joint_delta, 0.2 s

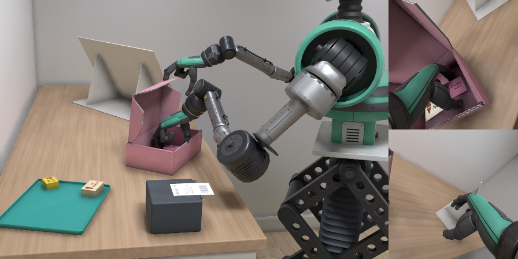R joints 35 43 -29 117 23 -70 38, 566 -190 1013, 34 2 -94, 94 8 34, 66, tips 15 6 125, 24 87 126, 6 87 125, -10 40 66, -21 39 60. L joints 40 25 -55 108 14 -87 54, 485 39 878, -1 2 -100, -100 4 1, 62, tips 15 -9 124, 24 -88 125, 7 -83 125, -10 -40 66, -22 -39 59. Torso joints 293. Base. Camera -6 1339 1403, 30 -90 -31, -94 -33 5

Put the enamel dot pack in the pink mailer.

R500500500500500500500499t500500500i500499499r500500500l500500500 L500500500499501500500499t500500500i500505500m500498501r500500501l500500500 B500500500
